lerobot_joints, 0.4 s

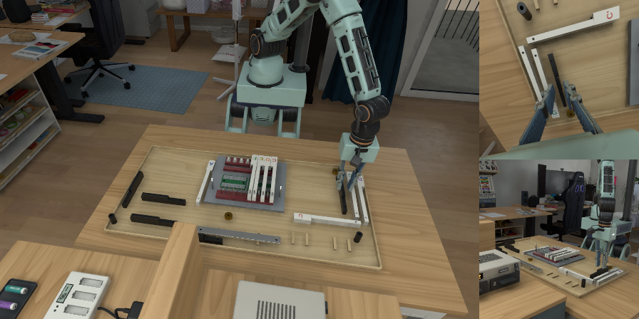R joints -33 41 3 99 -4 40 38, 445 301 66, 0 0 -100, 1 -100 0, 23. Torso joints 320. Base. Camera 1150 57 779, -73 -10 -68, -14 99 0
{"j1.pos": -33.5, "j2.pos": 41.1, "j3.pos": 3.4, "j4.pos": 99.2, "j5.pos": -3.7, "j6.pos": 39.8, "j7.pos": 38.2, "grip.pos": 17, "t1.pos": 319.8, "forward.pos": 0.0, "left.pos": 0.0, "turn_left.pos": 0.0}

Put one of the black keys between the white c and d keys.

{"j1.pos": -33.6, "j2.pos": 43.2, "j3.pos": 3.2, "j4.pos": 99.1, "j5.pos": -3.8, "j6.pos": 37.7, "j7.pos": 38.3, "grip.pos": 17, "t1.pos": 319.8, "forward.pos": 0.0, "left.pos": 0.0, "turn_left.pos": 0.0}
